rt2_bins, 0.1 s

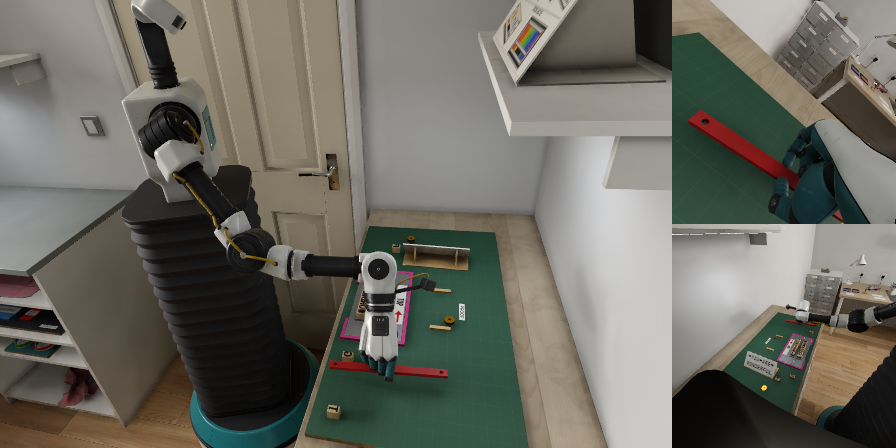R 445 -581 51, 1 -1 -100, -23 -97 0, 5, tips 18 32 107, 18 60 108, 6 44 63, -10 41 57, -21 41 51. Base. Camera 332 -1161 789, 5 85 -52, 99 -11 -9

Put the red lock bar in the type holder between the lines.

0 129 144 130 128 129 152 255 128 128 128 128 128 128 128 128 128 128 129 128 128 128 128 128 128 128
